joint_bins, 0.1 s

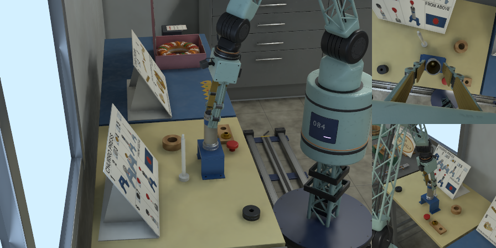R joints 15 24 123 -15 23 -138, 656 -202 1052, 14 -14 -98, -69 -72 1, 62. Torso joints 152. Base. Camera 2008 784 1993, -67 -55 -50, -63 78 -2

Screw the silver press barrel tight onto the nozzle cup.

131 130 122 141 138 107 89 128 128 128 128
